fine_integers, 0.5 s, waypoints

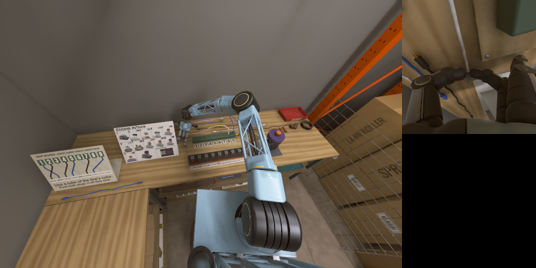R 734 403 22, -10 22 -97, -99 7 12, 6, tips 0 -18 156, 30 103 173, 0 11 160, -30 95 176. Base. Head 3 53. Camera 14 208 1003, 60 3 -80, 5 -100 0
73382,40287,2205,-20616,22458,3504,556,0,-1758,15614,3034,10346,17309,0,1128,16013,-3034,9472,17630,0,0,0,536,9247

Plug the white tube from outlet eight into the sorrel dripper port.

73361,40263,4114,-20642,22431,3506,0,0,-1261,15422,3034,10667,17109,0,-72,15317,-3034,9335,17665,0,0,1,541,9247
